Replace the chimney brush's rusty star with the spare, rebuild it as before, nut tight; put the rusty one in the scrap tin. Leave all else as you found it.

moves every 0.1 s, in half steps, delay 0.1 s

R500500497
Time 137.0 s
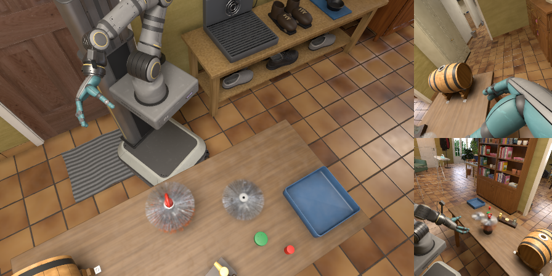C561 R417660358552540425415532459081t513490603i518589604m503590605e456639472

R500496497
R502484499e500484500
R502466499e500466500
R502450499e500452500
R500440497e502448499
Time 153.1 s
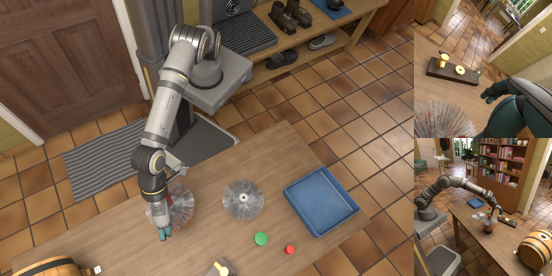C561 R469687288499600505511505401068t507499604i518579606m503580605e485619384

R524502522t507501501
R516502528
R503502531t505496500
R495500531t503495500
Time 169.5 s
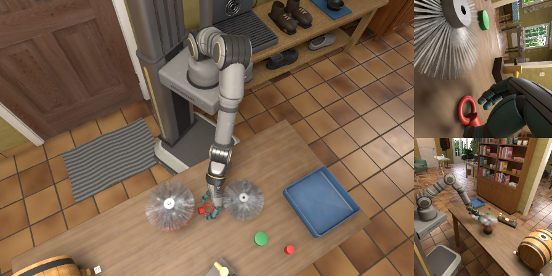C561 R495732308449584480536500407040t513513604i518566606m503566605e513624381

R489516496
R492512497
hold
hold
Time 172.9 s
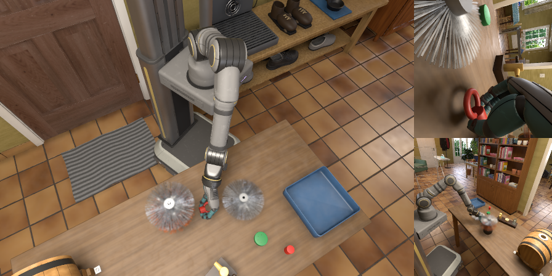C561 R493733306450584479537500407018t514524604i518555605m503554605e510625380

Rt500516495i499491497
Rt501518494i499490497m501492497
hold
hold
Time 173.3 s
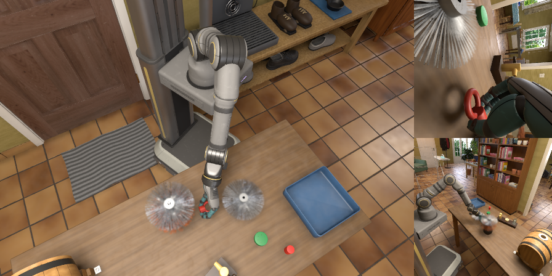C561 R493731306449584479537500407017t514524604i517554605m503554605e510624381

hold
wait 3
R504488505491514489500
R508478506482530479500
R509474508474540470500e494482511
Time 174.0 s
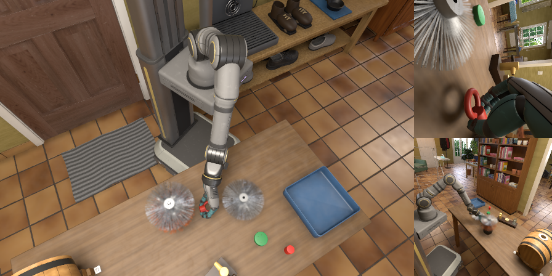C561 R493730307452585479533496406017t514524604i517554605m504554605e510624381

R509476511472542468500e489484509
R505478512471542467500e488486508
R505480515473542465500
R505482515473540465500
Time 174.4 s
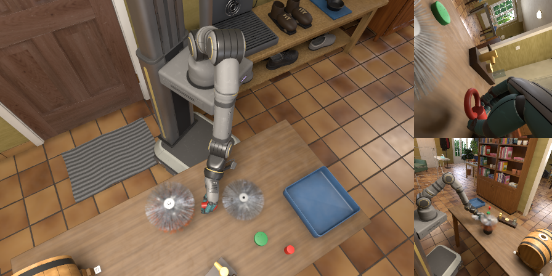C561 R495726308464590475504475403017t514524604i517554605m504554605e509621383

R503484516473540465500
R500486518473538465500
R501488520471538464500
R500492521471536464500t500517494i500491497
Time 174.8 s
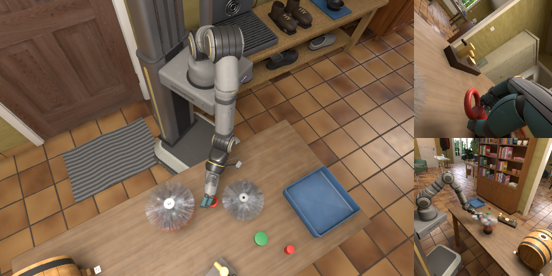C561 R495723311477592467473461412017t514524604i517554605m504554605e508619384

R498494523473536463500
R497498524472534461500
R494500524470534460500
R495504525470532460500
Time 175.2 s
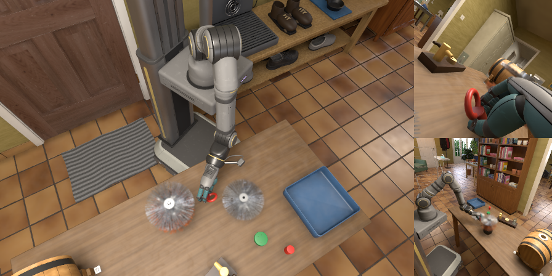C561 R496722315490588454445457429017t513524604i518554605m504554605e507619384

R495504525470530460500
R495508525469528458500
R494510527468528457500
R494516527468526457500
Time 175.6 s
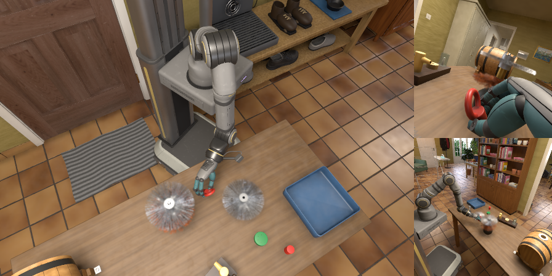C561 R495723319502579439422463449017t513524604i518554605m504554605e505621382

R494520527466522455500e481534475
R494526524465520456500e478546469
R494534521465516456500
R496542514470512462500
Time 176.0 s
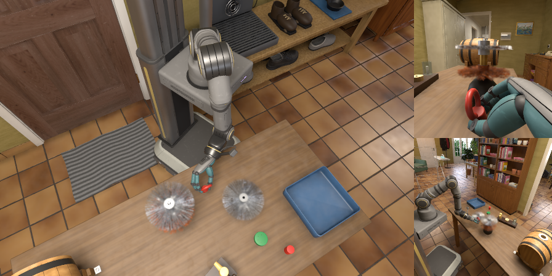C561 R494727323512562422408478468017t513524604i518554605m504554605e502627377

R498546510475508468500t500512497i500496499m500493498
R500532506484506482500
R500516503m500493497
hold
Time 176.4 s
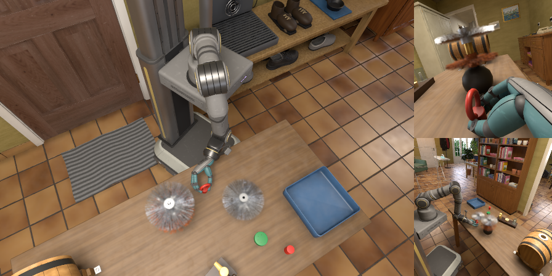C561 R494733325517547414404491475017t513524604i518554605m504554605e500638372

hold
hold
R500502500
R500506500
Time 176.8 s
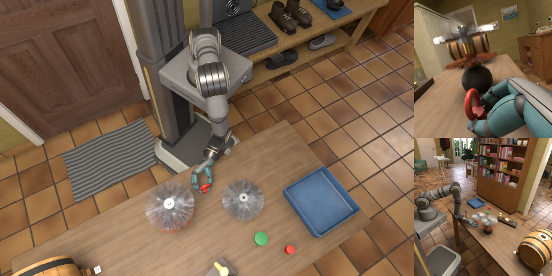C561 R494733325517547414403491476017t513524604i518554605m503554605e500639371

R500508500
R500508500
R500506500
R502506499
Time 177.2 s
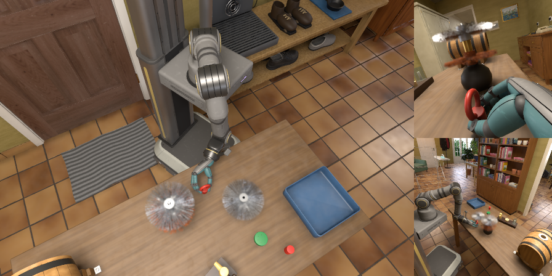C561 R494735325517547414404490475017t513524604i518554605m503554605e501640371

R502504499
R500504500
R500500500t501515495i500494498
Rt501516495
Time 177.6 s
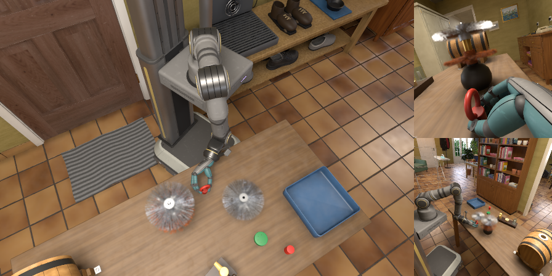C561 R494735325517547414404490476017t513524604i518554605m504554605e501641371

hold
Rm500492497
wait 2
R502500499499500498500t501510497i500496499m500495498
R503500500t500502500i500499500m500499500
Rt500499500i500501500m500501500
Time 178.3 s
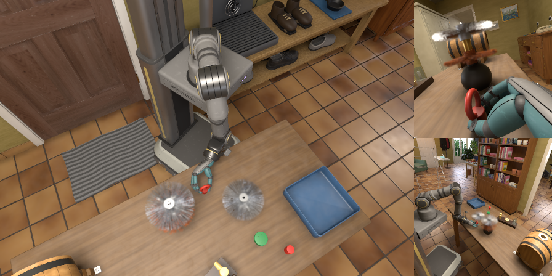C561 R494735325517547413403491476018t513524604i518554605m504554605e501641371

Rt500499500i500502500m500501500
Rt500499500i500502500m500502500
Rt500498500i500503500m500503500
Rt500494500i500507500m500508500
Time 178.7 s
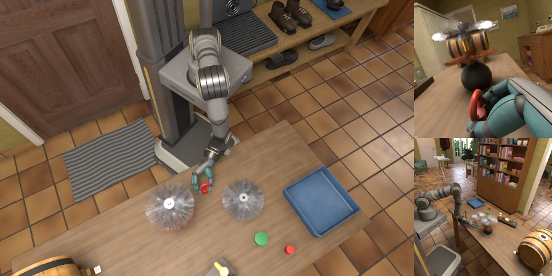C561 R494735325518547413403491476022t513522605i518557605m504556605e501641371

R501498502t500488500i500512500m500515500
R499490514t500484500i500516500m500518500
R495482528t500483500i500517500m500517500
R492478536
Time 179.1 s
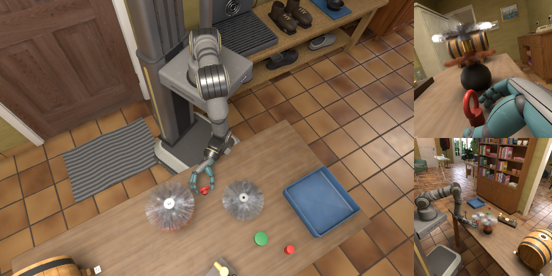C561 R494734326518547413403491476050t513509605i518571605m504572605e501641371

R492478536m500505500
R495486525
hold
R500498503
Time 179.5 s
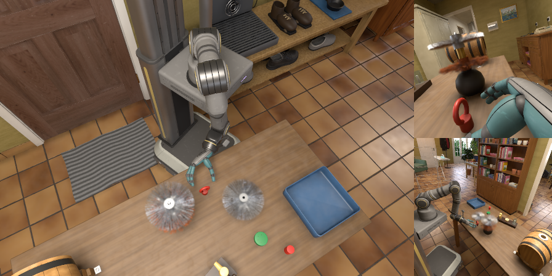C561 R493731332518547413403491475068t513499605i518580605m504580605e500637372

hold
hold
R500484500503502500500t500502500i500497500m500497500
R499464498503506500500t500508500i500492500m500491500
R495440494504510499500t500506500i500497500m500495500
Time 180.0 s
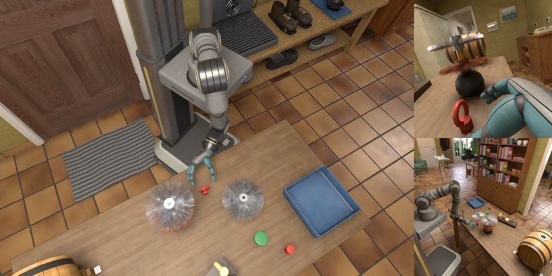C561 R492730332517548414403491476065t513500605i518578605m504578605e500636372

R491420489505516496500t500506500i500497500m500498500
R481404484507522496500t500501500i500498500m500498500
R473396481509526495500t500504500i500495500m500495500
R465394475510530494500t500504500i500495500
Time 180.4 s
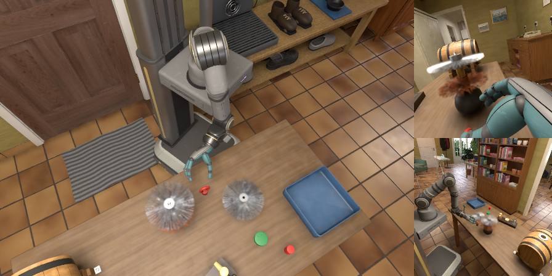C561 R490715330508550414401494487054t513506605i518573605m504573605e499621381

R461396467510532494500t500504500i500495500m500496500
R452402460510532494500t500504500
R447412454512530495500t500512499i500492500m500496500
R439430445509526495500t500501500i500499500m500499500
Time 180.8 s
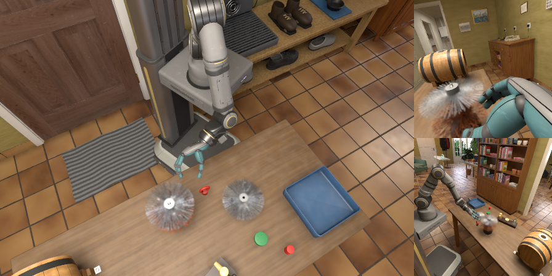C561 R481697324494556417400498506044t513511605i518568605m504568605e496606397

R440452440507522496500t500498500i500501500
R450480443506516498500
R468500451504512499500e482520468
R485508471
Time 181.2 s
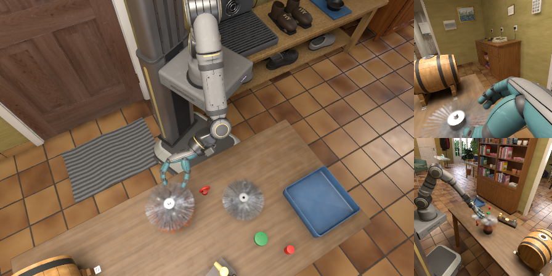C561 R471689314485560422402500519042t513512605i518567605m504567605e494605400

hold
R499502498
hold
hold
R502500499t500499500i500502500
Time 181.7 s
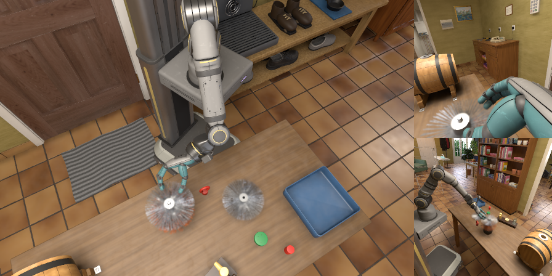C561 R470690312483561422402500521043t513511605i518567605m504567605e493607396

Rt500494501i499507501m500492498
Rt500487501i497514501m500478484
Rt500483499i496515499m501472468
Rt500485498i496513497m502480463
Rt500490498i498508498m501491474
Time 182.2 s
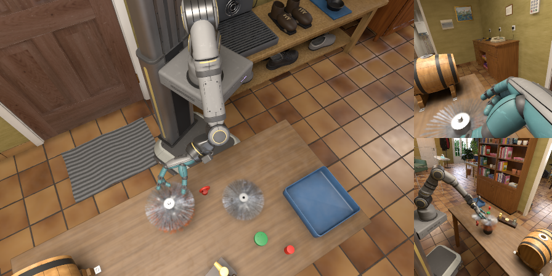C561 R470690312483561422402500521051t513500605i515581606m504545589e493607396

hold
Rm500499496
hold
R499506490t500505501i499490501
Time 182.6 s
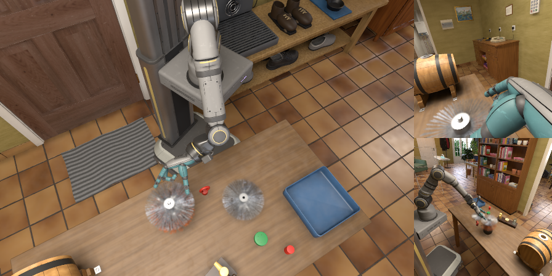C561 R470690312483561422402500521060t512490603i513589604m505536563e493607396

R496518474t500510501i499485501
R492530460t500513501i500486501
R491536453t500512500i500488500
R493530461t500511500i500495500
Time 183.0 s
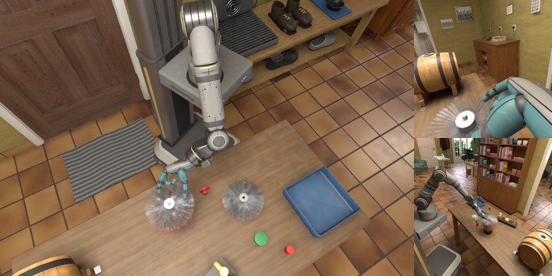C561 R469693308483561422402500521044t513499605i512575605m505536563e492610393

R496516477t500505500i500496500
Rt500504500i500497500
Rt500503500
hold
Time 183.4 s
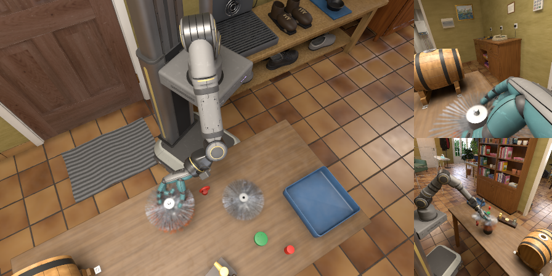C561 R468697303483561422402500521031t513508605i513568605m505536563e492614388

Rt500501500i500497500
Rt500501500
Rt500504500i500495500
Rt500505500i500495500
Rt500505500i500495500
Rt500504500i500495500
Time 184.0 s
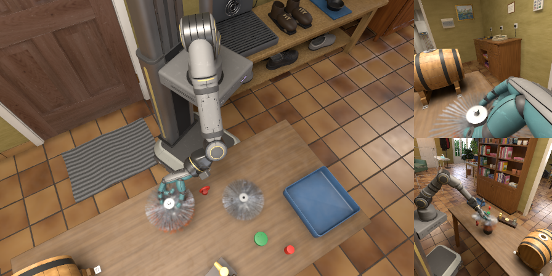C561 R468697303483561422402500521023t513513605i513562605m505536563e492614388

Rt500504500i500495500
Rt500505500i500494500
Rt500505500i500499500
Rt500501499i500497499
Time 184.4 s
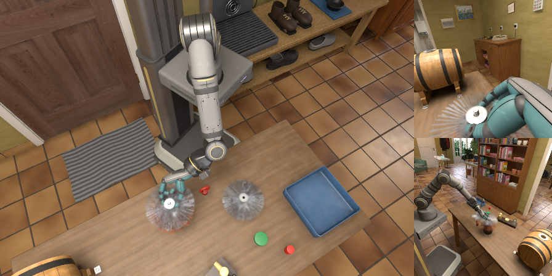C561 R468697303483561422402500521016t513518605i513558606m505536563e492614388

Rt500506499i501492498m500500499
Rt501511497i502486496m500500497
Rt501514497i502485496
Rm500500497
Ri502485496m500500497
hold
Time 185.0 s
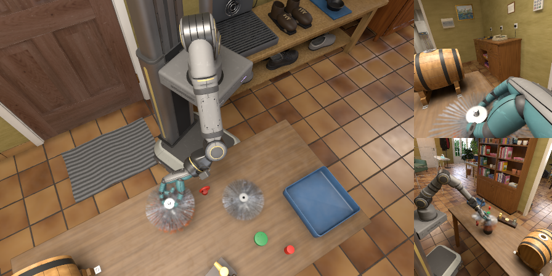C561 R468697303483561422402500521014t513519604i513557605m505536560e492614388

Rm500500497
hold
hold
R503482500m500500498
R503460500
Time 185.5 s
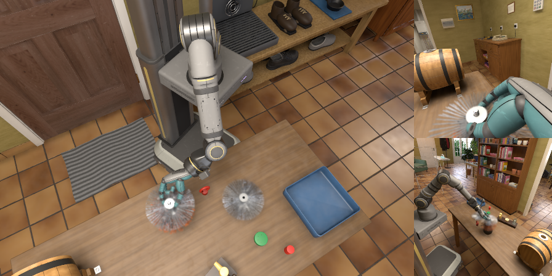C561 R468697303483561422402500521014t513519604i513556605m505536556e492614388

R503434500
R500420500m500501498
R494424500
R485436497497498500500
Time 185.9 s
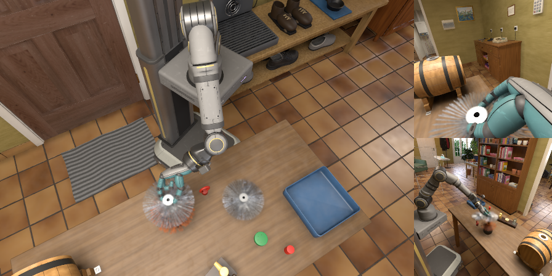C561 R468685303483561422402500521015t512519604i513556605m505537553e492609393

R461464492498494501500
R434490485500490500500
R414520480500486500500
R401542477500484500500
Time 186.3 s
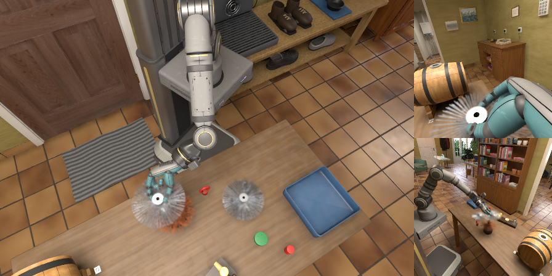C561 R460680301487560421401500516015t512519604i513556605m505537553e490606398

R401560477500480500500
R402570479500478500500e443540465
R406578481500476500500e433548465
R411584482500476500500e424558468
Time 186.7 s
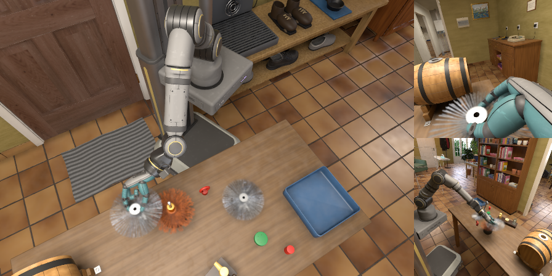C561 R442690297496560420400500504015t512519604i513556605m505537553e483611392

R419590483500476500500
R425596483500476500500
R433602487500478500500
R443606489499480498500
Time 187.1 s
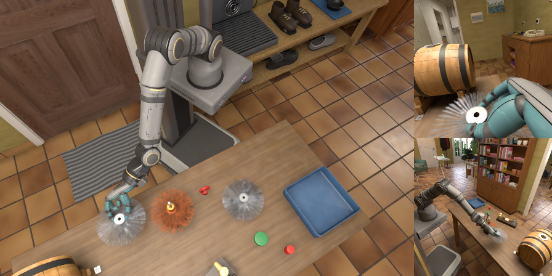C561 R427707293508561421401499489015t512519604i513556605m505537553e469623387

R458600491497484500500
R473590494497488500500
R489572496
R499554498500496500500t503514497i502486496
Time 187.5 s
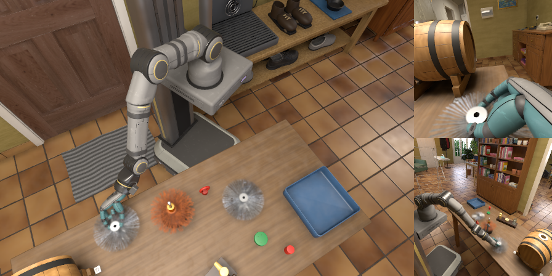C561 R420725292516560422402500480015t512519604i513556605m505537553e457639385

R502528499
hold
hold
hold
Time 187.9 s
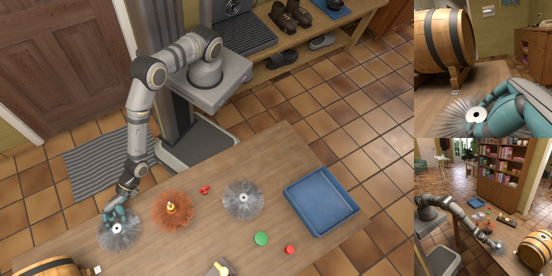C561 R420730291517560422402500479015t514519605i512556605m505537553e455645384

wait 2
R503498500
hold
R503498500
hold
Rt500514497
hold
Rt500511497i502490497
Rt501504499i501496499
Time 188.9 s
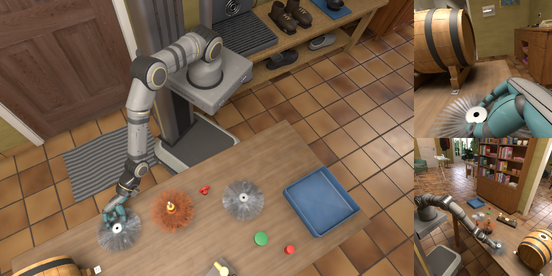C561 R420730292517560422402500479015t513519605i512556605m505537553e455645384

R503498500497500500500t501499500i500501500
Rt501499500i500501500
R500496503500500500500t501498500i500502500
R499486517t501498500i500502500
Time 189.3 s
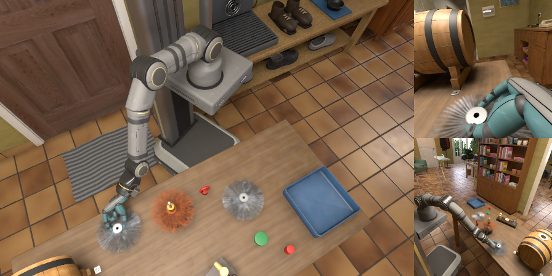C561 R420730291517559421402500479018t513517605i513558605m505537553e454645384

R496474532t500494500i500507500m500500501
R501462547501502502500t500493500i500509500m500499505
R512454550500506500500t499496500m500500505
R542448551500512500500m500500505
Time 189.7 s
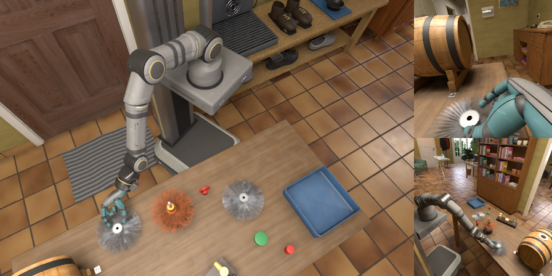C561 R420726296516560422402499479025t513513605i513564606m505537554e454640387

R569442549500516500500m500500505
R592440545500522500500e563418509
R603442540500526500500m500500503e573426508
R612446535502528499500e577436507
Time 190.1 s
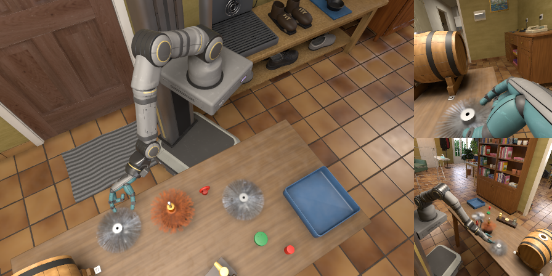C561 R429716305509559420401499488029t513511604i513568605m505537561e461625390

R615448532502528499500
R619448527500528500500
R617452523500528500500
R614460515500524500500
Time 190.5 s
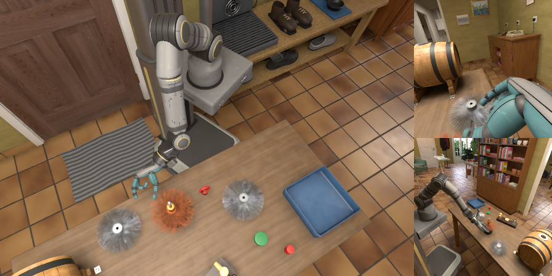C561 R449706312495559420400500506029t513511605i513568605m505537562e475615392

R603468509502520499500
R577484494502514499500
R552498484502508499500
R527506485500504500500
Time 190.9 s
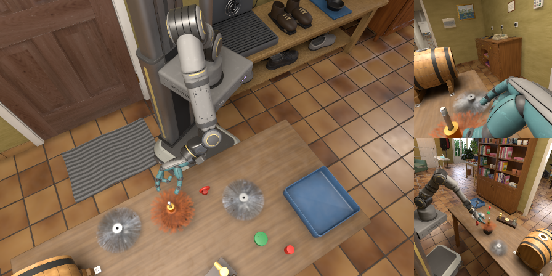C561 R467700314485559421402500519029t513511605i513568605m505537562e485612392

hold
hold
hold
hold
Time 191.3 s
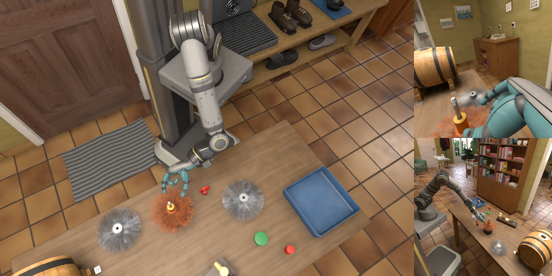C561 R470701312484559421402500521029t513511605i513568605m505537562e486613389

hold
hold
R499500498
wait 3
R497512481501500502500t500503500i500497500
R494526466t500505500i500495500e488532471
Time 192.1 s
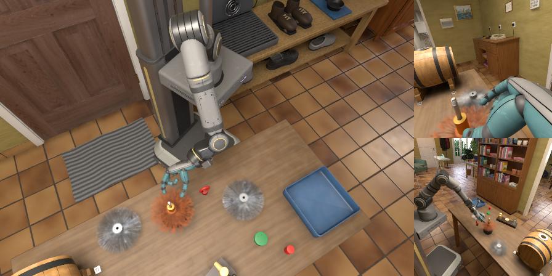C561 R470701312484559421402500521029t513511605i513568605m505537562e486613389

R491536453503500500500t500505500i500495500
R490536455t500502500i500498500
R494524468t500507499i501493499m500500499
Rt500501500i500498500m500499500
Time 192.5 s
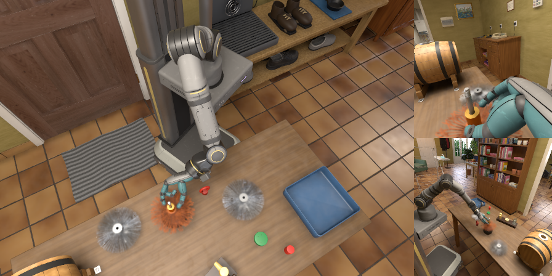C561 R468707304483561422402500521022t513516605i513563605m505537562e484620384

Rt500505499i500493499m500500499
Rt500499500i500502500m500500501
Ri500502500
Rt500501501i500499501
Rt500504500i500496500
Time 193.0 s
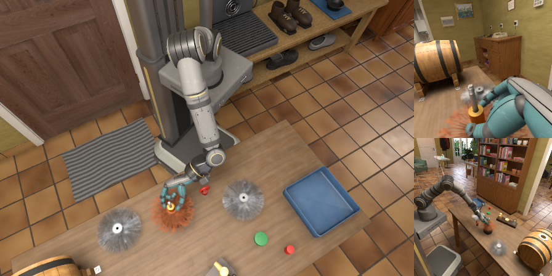C561 R468708303483560422402500521018t513518604i513561605m505537562e484622382

Ri500495500
Rt500505500i500494500
hold
Rt500504500i500495500
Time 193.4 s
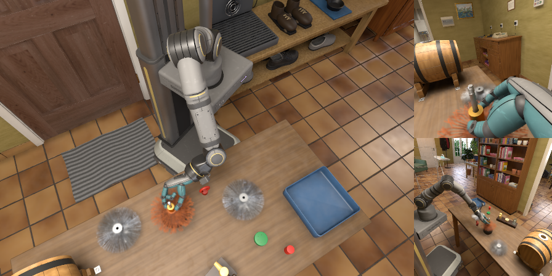C561 R468708303483560422402500521010t513523604i513555606m505537562e484622382

Rt499500500i500497499
Rt500505499i501493498m500500499
Rt501511497i502489496m500500497
Rt501514496i502487496
